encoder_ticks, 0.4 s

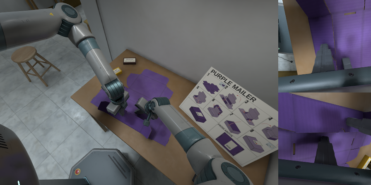R joints 56 20 -99 83 83 -44 42, 503 53 816, -13 50 -86, -23 83 51, 0. L joints 72 24 -122 110 58 -61 24, 426 99 837, -1 0 -100, 96 27 -1, 0. Torso joints 897. Base. Camera 293 -213 1568, 35 40 -84, 72 -69 -3
2690,2275,925,2989,2990,1548,2529,0,2868,2321,660,3296,2713,1353,2322,0,897,0,0,2048

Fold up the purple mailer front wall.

2683,2268,921,2975,2988,1548,2528,0,2862,2320,657,3281,2704,1358,2319,0,895,0,0,2048
